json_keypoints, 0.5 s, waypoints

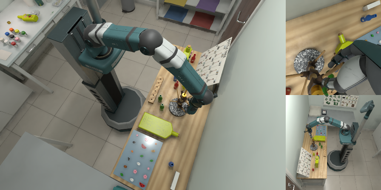R 624 -24 266, -36 58 -73, 16 -73 -66, 26, tips 15 27 124, 21 68 125, 4 68 125. Base. Camera 550 -421 1163, -21 35 -91, 91 41 -6
{"arm": {"points": [667.7, -93.6, 354.0, 620.6, -7.3, 281.4, 628.1, -41.0, 251.0], "thumb": [15.3, 26.8, 124.4], "index": [21.5, 67.6, 125.1], "middle": [4.3, 67.9, 125.4]}, "base": [0.0, 0.0, 0.000]}

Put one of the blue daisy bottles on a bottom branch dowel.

{"arm": {"points": [688.4, -125.6, 401.8, 642.1, -29.9, 336.2, 653.6, -81.1, 290.4], "thumb": [15.3, 14.7, 124.4], "index": [21.5, 79.6, 125.1], "middle": [4.3, 79.9, 125.3]}}
